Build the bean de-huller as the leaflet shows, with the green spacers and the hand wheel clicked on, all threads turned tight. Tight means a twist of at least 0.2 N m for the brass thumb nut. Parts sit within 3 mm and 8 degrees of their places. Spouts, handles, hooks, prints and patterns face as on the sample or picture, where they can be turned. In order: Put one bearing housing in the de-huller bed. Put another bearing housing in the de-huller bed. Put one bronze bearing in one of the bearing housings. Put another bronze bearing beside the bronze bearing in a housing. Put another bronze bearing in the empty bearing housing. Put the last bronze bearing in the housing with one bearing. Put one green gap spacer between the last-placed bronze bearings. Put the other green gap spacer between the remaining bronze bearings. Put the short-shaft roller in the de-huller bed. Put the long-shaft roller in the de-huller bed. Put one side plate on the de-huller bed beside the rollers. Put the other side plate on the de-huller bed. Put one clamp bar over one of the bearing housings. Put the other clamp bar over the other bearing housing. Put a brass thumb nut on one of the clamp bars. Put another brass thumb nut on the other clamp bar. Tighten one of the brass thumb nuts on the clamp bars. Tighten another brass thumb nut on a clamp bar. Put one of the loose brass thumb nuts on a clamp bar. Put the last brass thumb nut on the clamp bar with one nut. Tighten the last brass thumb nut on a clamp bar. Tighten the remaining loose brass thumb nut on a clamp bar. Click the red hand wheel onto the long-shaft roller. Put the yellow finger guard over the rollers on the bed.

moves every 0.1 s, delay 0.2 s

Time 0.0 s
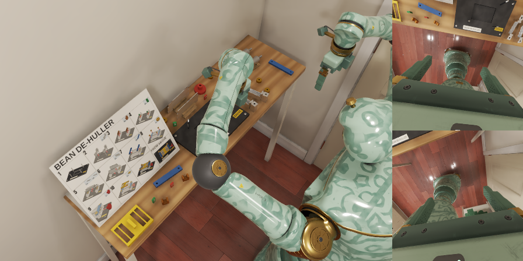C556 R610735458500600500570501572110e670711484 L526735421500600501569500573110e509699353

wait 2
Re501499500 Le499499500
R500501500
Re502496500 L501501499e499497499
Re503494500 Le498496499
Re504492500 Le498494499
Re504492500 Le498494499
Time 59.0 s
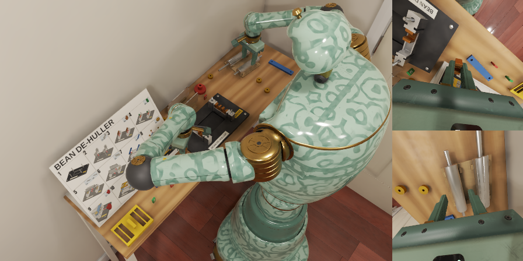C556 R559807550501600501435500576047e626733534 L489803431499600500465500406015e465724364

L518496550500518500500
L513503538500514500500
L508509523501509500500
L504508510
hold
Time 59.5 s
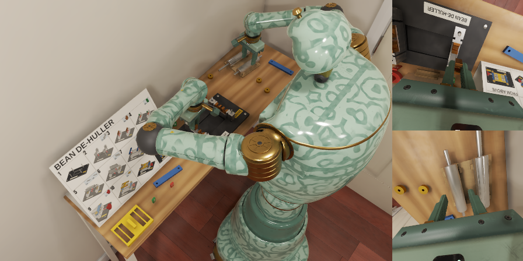C556 R559807551501600501435500576047e626733533 L498802456500600499437499422015e469726391

hold
hold
hold
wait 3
L500499499
hold
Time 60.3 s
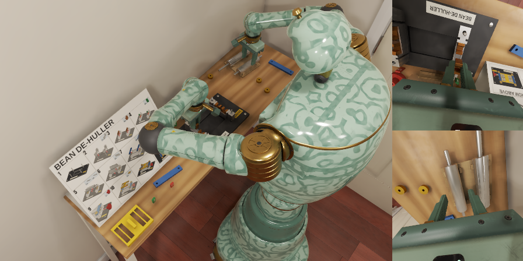C556 R559807550501600501435500576047e626733533 L498803457500600500436500423015e470728393

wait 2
L500501501
L500503502
L501506501
L501509500
L500511500
L500511500
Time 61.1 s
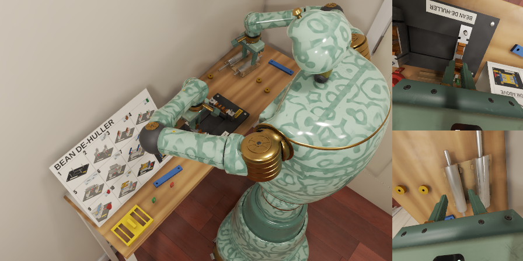C556 R559807550501600501435500576047e626733534 L498805457500600500436500423015e470729394

L501508500
L500505500
L500504499
L500504499
L499503501
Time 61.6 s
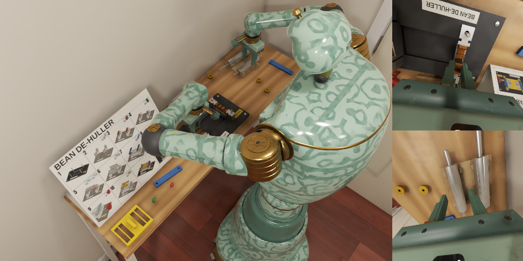C556 R559807550501600501435500576047e626733534 L498810458500600500436500423015e471732394

L498502502
hold
hold
hold
hold
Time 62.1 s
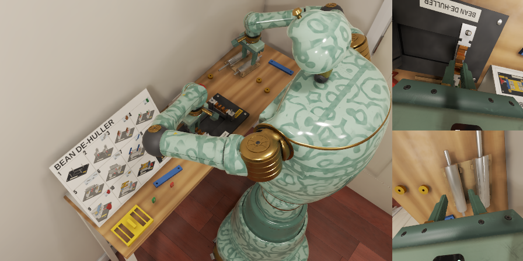C556 R559807550501600501435500576047e626733534 L498811458500600500436500423015e472733394

hold
L500499501
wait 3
L499499500500500500510
L499499500500500500507
L500500500
hold
L501494500
L500484499
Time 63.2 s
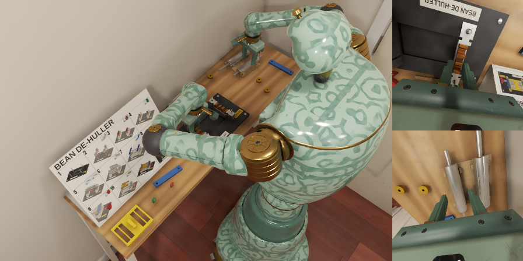C556 R559807550501600501435500576047e626733534 L498811458500600500436500423022e472733394

L496477491500499500507
L489476477
L481483462500498500500
L476495451500497500500
L474504445500496500500
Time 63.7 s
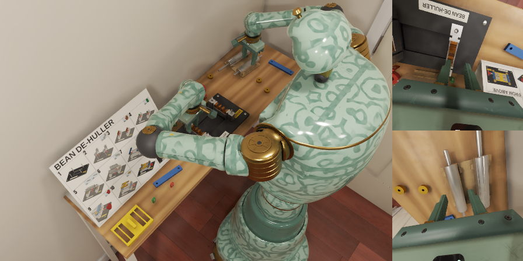C556 R559807551501600501435500576047e626733534 L494802452500600500437500423029e469727389

L473508443499496500500
L473508444499496500500
L474508444500496500500
L474508445500496500500
L473508445500496500500
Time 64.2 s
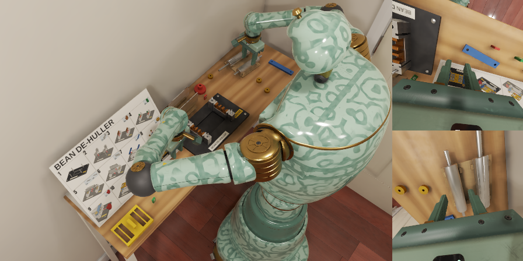C556 R559807550501600501435500576047e626733533 L480805423500600500443500418029e465725359

L473508445500496500500
L474508446499496500500
L477507452499497501500
L481506462500498501500
L488503477
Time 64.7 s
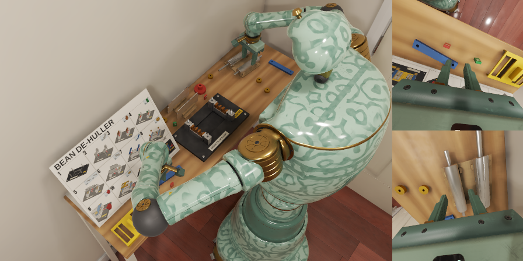C556 R559807550501600501435500576047e626733533 L465809393500600500449500414029e473721331

L495501490500499500500
hold
hold
hold
hold
L501509499499498500500
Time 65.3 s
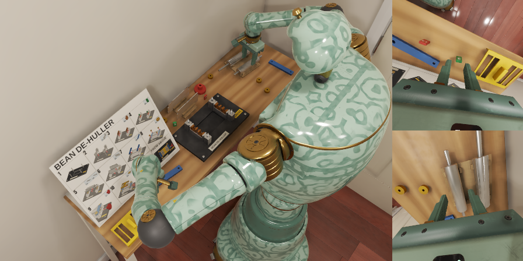C556 R559807550501600501435500576047e626733533 L461810385499600501450500413029e477719324

L501517497499496500500
L500514498500496500500
L500506499
hold
hold
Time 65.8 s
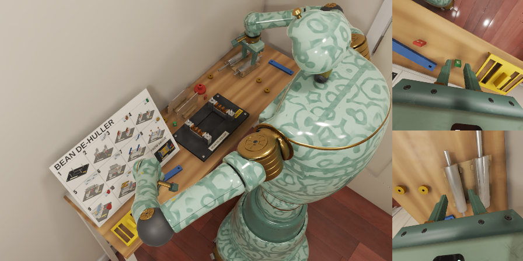C556 R559807550501600501435500576047e626733534 L461816384499600500454500411029e476720325

L500500500500500500484
hold
hold
hold
hold
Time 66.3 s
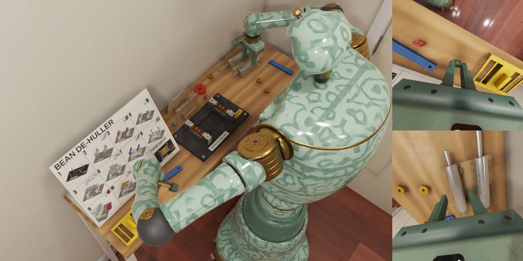C556 R559807550501600501435500576047e626733534 L461816384499600500454500411014e476721326

hold
L503488503500501500500
L506477509500502500500
L514474524500503500500
L522477539500503500500e486499523
L527483549500504500500
L528489551499504500500
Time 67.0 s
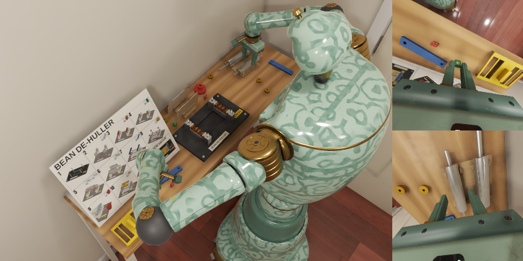C556 R559807550501600501435500576047e626733533 L465807392499600501451500413014e476719326

L529491551500505499500
L529491551500505500500
L529492552500505500500
L529492552500505500500
L529492551500505500500
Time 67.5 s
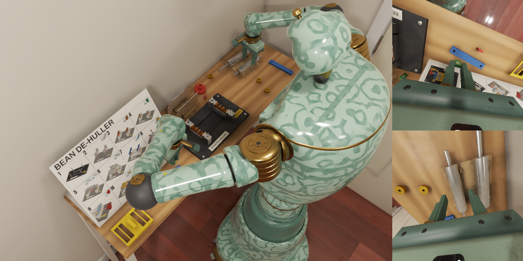C556 R559807550501600501435500576047e626733534 L481801419499600500444499417014e466722349

L529492551501504500500
L529493550501504500500
L527496547500504500500
L521503537500503500500
L513510523501502500500
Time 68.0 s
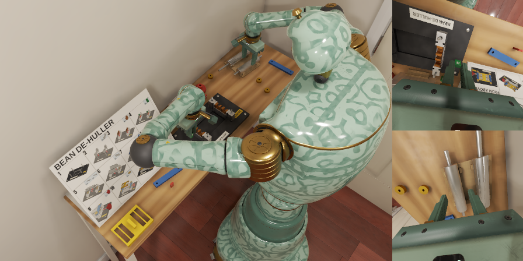C556 R559807550501600501435500576047e626733534 L496798446499600500438499422014e466725380

L505508509
L501503501
hold
hold
L500501500
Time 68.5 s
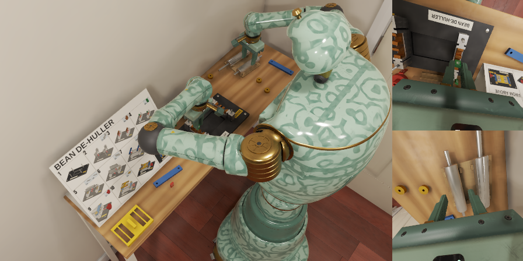C556 R559807550501600501435500576047e626733534 L501801455499600500436499423014e470727393

L499503500500500499500
L500504499
L500504499
L500507500
L500509500
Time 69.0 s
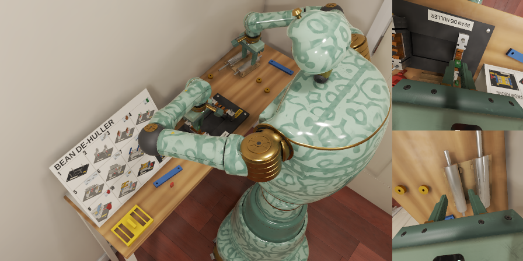C556 R559807550501600501435500576047e626733534 L501802455500600500436500423014e470728392

L500510499
L500509499
L501507500
L501505500
hold
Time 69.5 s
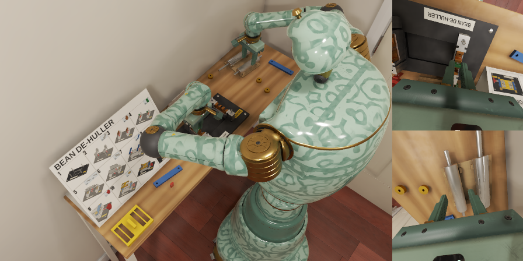C556 R559807550501600501435500576047e626733534 L501807455500600500436500423014e471731392

hold
L500501499500500500506
hold
hold
hold
L500497500500498500500
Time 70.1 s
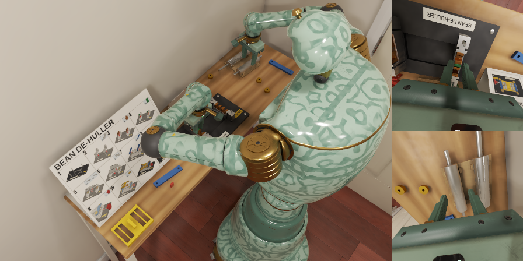C556 R559807550501600501435500576047e626733534 L501808455500600500436500423020e471732392

L499489501500489500500
L497480502500478500508
L493477503500468500500
L490479505500462500500
L486484508500460500500
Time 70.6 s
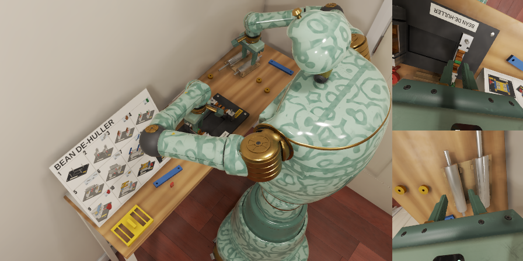C556 R559807550501600501435500576047e626733534 L500804456500600500449500414028e470729392

L483489510500460500500
L482494510500459500500
L482496510500459500500
L482498510500459500500e501491506
L482500510500460500500e502493508
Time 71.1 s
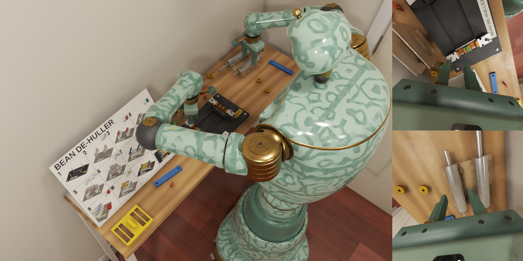C556 R559807550501600501435500576047e626733534 L493796460500600501520501402028e469722394

L483504509500460500500e502496507
L483507509500459500500
L484510508500459500500
L486513508500459500500
L489517506500460500500
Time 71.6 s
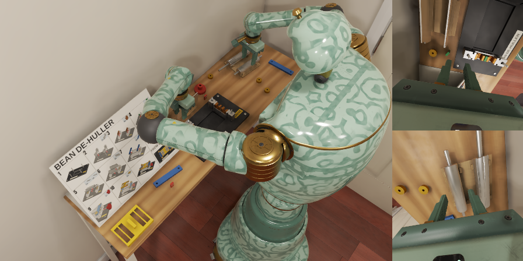C556 R559807550501600501435500576047e626733534 L483797465500600500582500443028e470719397

L491520504500460500500
L495522502500463501500
L497521501500467501500
L499514500501480500500
L500504500501493500500
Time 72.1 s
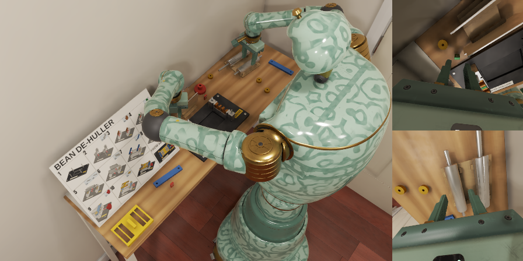C556 R559807550501600501435500576047e626733534 L477807468500600500599500513028e472723402

hold
hold
hold
hold
L501508500500500500494
L501515500
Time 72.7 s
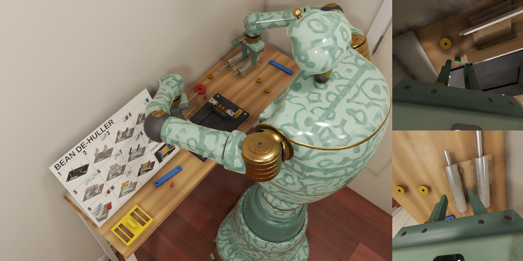C556 R559807550501600501435500576047e626733534 L477810468500600501595500531028e473725402

L501514500
L500506500
hold
hold
L500500500500499500491
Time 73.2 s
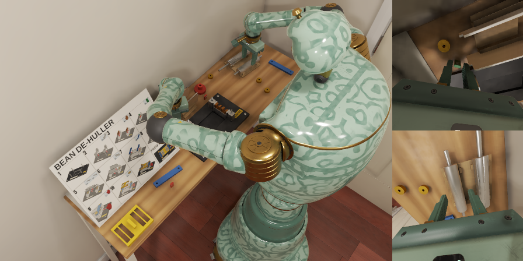C556 R559807550501600501435500576047e626733534 L477815469500600501595500531022e475729403

hold
hold
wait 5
L501500499
hold
hold
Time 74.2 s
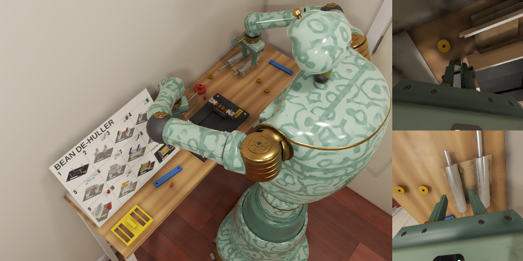C556 R559807550501600501435500576047e626733534 L477815469500600501595500532015e475729403

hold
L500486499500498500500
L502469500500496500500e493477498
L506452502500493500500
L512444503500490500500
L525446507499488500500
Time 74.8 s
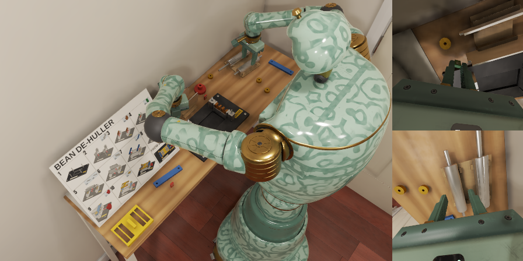C556 R559807551501600501435500576047e626733534 L478809469500600501594500534015e473724402

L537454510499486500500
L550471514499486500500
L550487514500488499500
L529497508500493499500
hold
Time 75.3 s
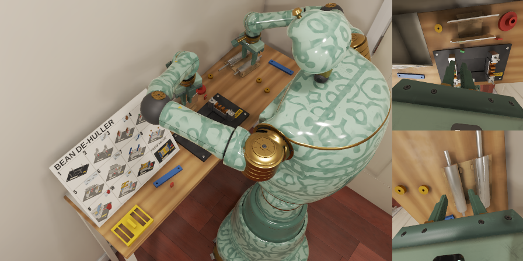C556 R559807550501600501435500576047e626733533 L493785473499600501584500554013e474707407

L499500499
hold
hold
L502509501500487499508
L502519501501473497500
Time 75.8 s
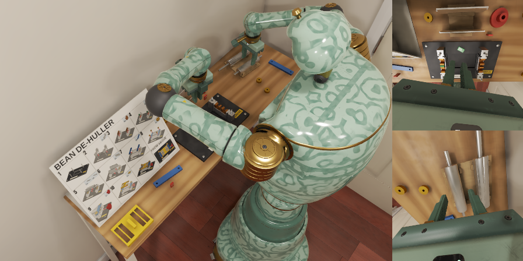C556 R559807550501600501435500576047e626733533 L500785475500600501580500560013e476706411

L502523501501465496500
L502522501500463496500
L503521501500462496500
L503521501500462496500
L502521501499462495500
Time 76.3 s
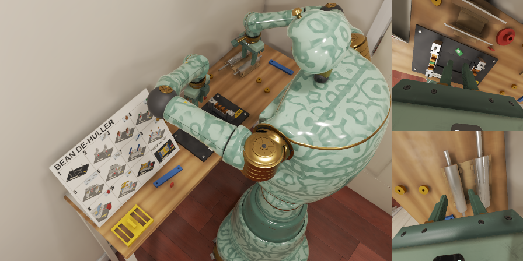C556 R559807550501600501435500576047e626733533 L501794476505600502544496590021e477710412

L502522501498462495500
L502522501498465495500
L502519502499471496500
L502512501499482498500
hold
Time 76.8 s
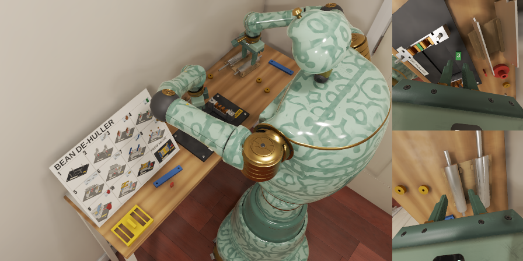C556 R559807550501600501435500576047e626733533 L503806477511599505476498597021e478716413

L500500499
hold
hold
hold
hold
L500499499
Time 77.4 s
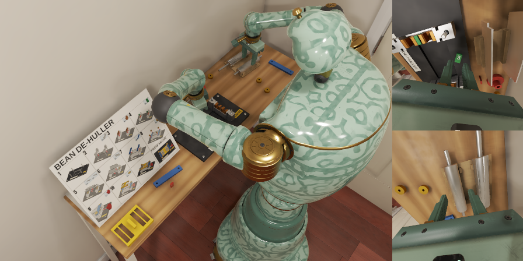C556 R559807550501600501435500576047e626733533 L503809477512599506461499592021e479717414

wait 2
L500499500
hold
L500501500
L500505501501501499500
L500509501
L500511500
L500512500
L501512499
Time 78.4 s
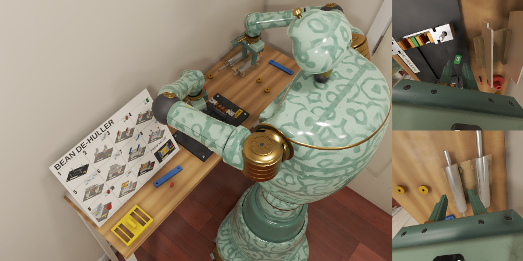C556 R559807550501600501435500576047e626733533 L503811477513599506462499593021e479719413

L501510499
L500506500
L500504500
hold
hold
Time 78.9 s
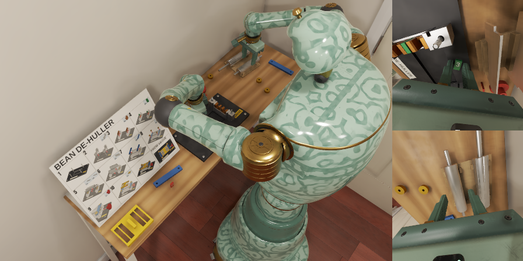C556 R559807550501600501435500576047e626733533 L503816477513599507462499593021e480723414

L500499500500500500490
hold
hold
hold
L500490499500500500496
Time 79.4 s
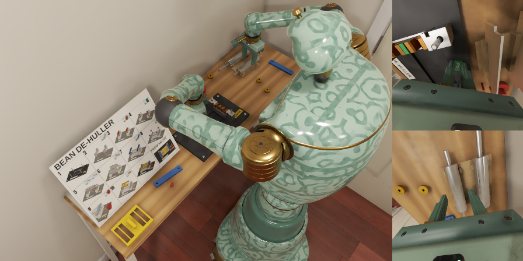C556 R559807550501600501435500576047e626733533 L503817477513599506462499593014e480724414

L500479499
L500472495e492476495
L500471487
L498476470
L496484453
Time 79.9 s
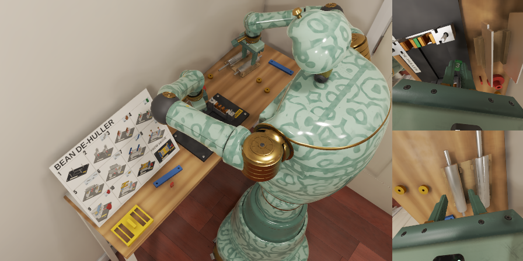C556 R559807550501600501435500576047e626733533 L502809476513599507462498593014e478718413

L496491443
L496497440
L496500440
L497500441
L497502440e489509441
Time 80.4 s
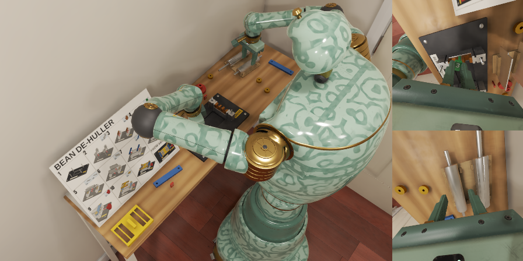C556 R559807550501600501435500576047e626733533 L500802450513599507462498593014e468707394

L497507442e493523433
L496520450500499500500e500533440
L497532461e505535456
L499534478e507533477
L500529492
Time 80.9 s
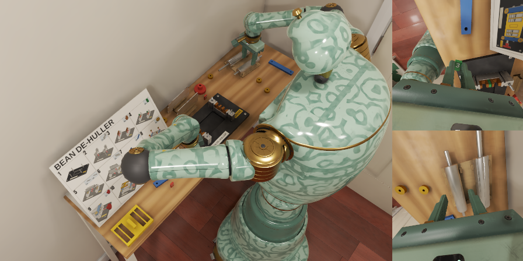C556 R559807550501600501435500576047e626733533 L498808421513599507462498592014e463714364

L500518499
L500509500
L500504500
L500503500
L500502500
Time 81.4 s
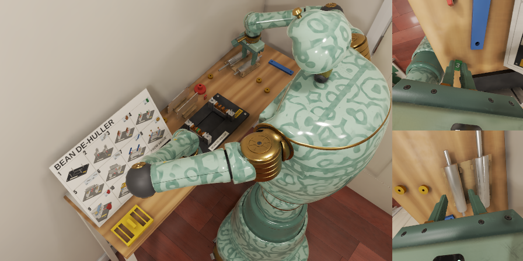C556 R559807550501600501435500576047e626733533 L498819417513599507462498592014e465724358

L500502500
hold
hold
hold
L500499500500500500512
hold
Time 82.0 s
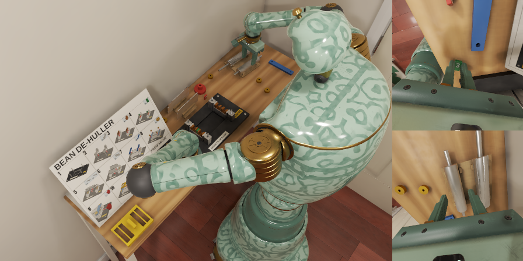C556 R559807550501600501435500576047e626733533 L497820417513599507462498592014e465725359

hold
hold
L501499499502500494500
L501498499506500483500
L501497499510500476500
